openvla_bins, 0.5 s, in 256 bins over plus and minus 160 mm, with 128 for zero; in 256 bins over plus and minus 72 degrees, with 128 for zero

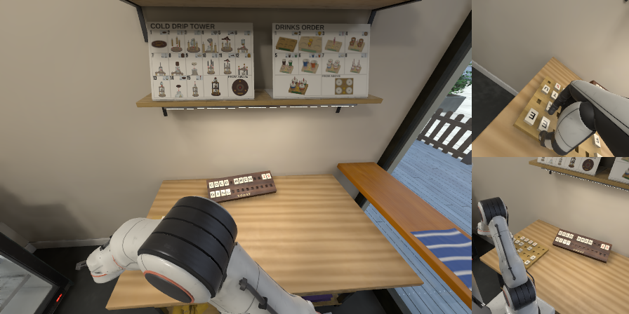R -380 420 706, 0 82 58, -7 -58 81, 26, tips 21 33 176, 21 100 178, 9 61 105, -14 57 94, -31 55 85. Base. Camera 805, 0 -83 -56

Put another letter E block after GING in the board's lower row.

128 135 134 127 127 129 45 128 129 128 128 128 128 128 129 128 127 128 128 129 128 128 128 128 128
